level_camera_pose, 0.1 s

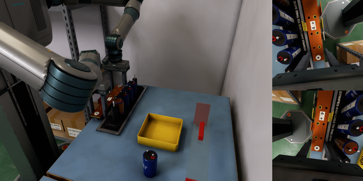R -188 534 703, 0 100 0, 94 0 -33, 56. L -114 534 911, 0 100 0, -94 0 33, 62. Base. Camera 557, -2 52 86, 100 3 0
R453633426500600500594500467056 L471634478500600500406500533062 B500500500

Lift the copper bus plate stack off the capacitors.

R453634425500600500594500467068 L471634478500600500406500533064
